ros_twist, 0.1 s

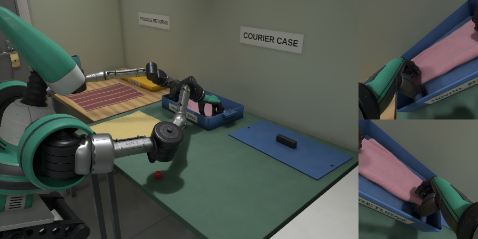R 790 -80 25, 16 -1 -99, 99 -7 16, 32, tips 15 23 125, 21 70 125, 4 70 125, -12 71 122, -28 73 109. L 802 131 28, 17 -1 -99, -98 5 -17, 32, tips 15 -23 124, 21 -71 125, 4 -70 125, -12 -70 122, -28 -73 109. Base. Camera -122 -961 601, 58 69 -42, 76 -65 -2

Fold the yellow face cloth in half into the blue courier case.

right_twist: {linear: {x: -0.005, y: 0.003, z: 0.064}, angular: {x: 0.00, y: 0.00, z: 0.00}}
right_gripper: {position: 0.032}
right_thumb: {thumb_x: 0.000, thumb_y: 0.000, thumb_z: 0.000}
right_index: {index_x: 0.000, index_y: 0.000, index_z: 0.000}
right_middle: {middle_x: 0.000, middle_y: 0.000, middle_z: 0.000}
right_ring: {ring_x: 0.000, ring_y: 0.000, ring_z: 0.000}
right_little: {little_x: 0.000, little_y: 0.000, little_z: 0.000}
left_twist: {linear: {x: -0.005, y: 0.004, z: 0.054}, angular: {x: 0.00, y: 0.00, z: 0.00}}
left_gripper: {position: 0.033}
left_thumb: {thumb_x: 0.000, thumb_y: 0.000, thumb_z: 0.000}
left_index: {index_x: 0.000, index_y: 0.000, index_z: 0.000}
left_middle: {middle_x: 0.000, middle_y: 0.000, middle_z: 0.000}
left_ring: {ring_x: 0.000, ring_y: 0.000, ring_z: 0.000}
left_little: {little_x: 0.000, little_y: 0.000, little_z: 0.000}
cmd_vel: {linear: {x: 0.000, y: 0.000}, angular: {z: 0.00}}
